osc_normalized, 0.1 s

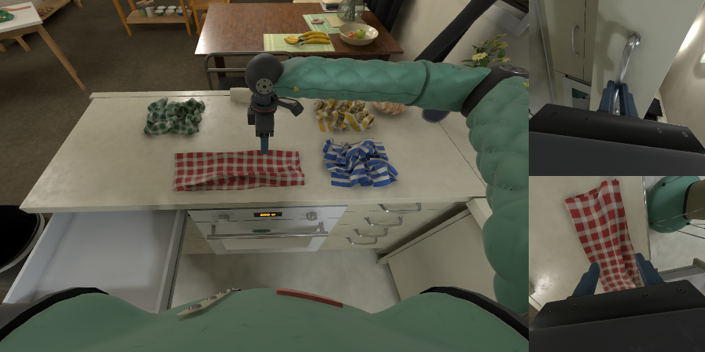R 589 1 1106, 0 0 -100, -100 0 0, 64. L 85 549 799, 95 3 -31, 31 -1 95, 11. Base. Head 0 55. Camera 127 3 1583, 57 0 -82, 0 -100 0

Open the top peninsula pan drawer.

[0.000, 0.000, 0.000, 0.000, 0.000, 0.000, -0.16, -0.013, 0.000, 0.000, 0.000, 0.000, 0.000, 0.99, 0.000, 0.000, 0.000, 0.000, 0.000]
